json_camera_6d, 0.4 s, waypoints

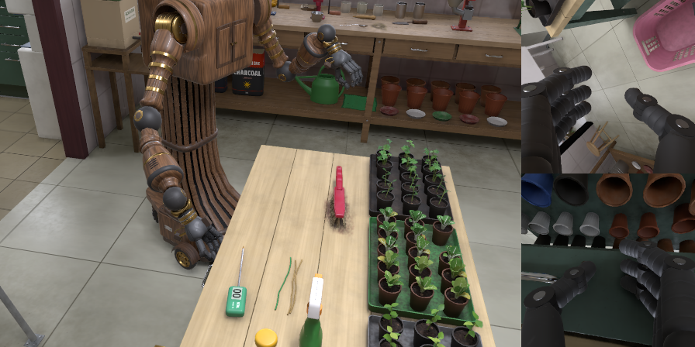R -148 270 1613, 55 81 18, 24 -36 90, 26, tips 0 -23 145, 23 21 147, 0 21 146, -23 21 146. L 384 -382 2065, 47 87 13, -52 15 84, 37, tips 0 28 145, 23 -26 146, 0 -26 146, -23 -26 147. Camera 1767, 2 -85 -53
{"right": {"position": [-0.148, 0.270, 1.613], "rotation": [-0.798, 0.455, 0.394, 0.236, -0.365, 0.901], "gripper": 0.026, "thumb": [0.000, -0.023, 0.145], "index": [0.023, 0.021, 0.147], "middle": [0.000, 0.021, 0.146], "ring": [-0.023, 0.021, 0.146]}, "left": {"position": [0.384, -0.382, 2.065], "rotation": [-0.712, 0.460, -0.530, -0.524, 0.155, 0.838], "gripper": 0.037, "thumb": [0.000, 0.028, 0.145], "index": [0.023, -0.026, 0.146], "middle": [0.000, -0.026, 0.146], "ring": [-0.023, -0.026, 0.147]}}

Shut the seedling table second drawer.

{"right": {"position": [-0.137, 0.269, 1.609], "rotation": [-0.790, 0.459, 0.405, 0.248, -0.365, 0.897], "gripper": 0.026, "thumb": [0.000, -0.024, 0.145], "index": [0.023, 0.021, 0.146], "middle": [0.000, 0.021, 0.146], "ring": [-0.023, 0.020, 0.147]}, "left": {"position": [0.385, -0.382, 2.066], "rotation": [-0.712, 0.459, -0.531, -0.525, 0.154, 0.837], "gripper": 0.037, "thumb": [0.000, 0.028, 0.145], "index": [0.023, -0.026, 0.146], "middle": [0.000, -0.026, 0.147], "ring": [-0.023, -0.026, 0.146]}}
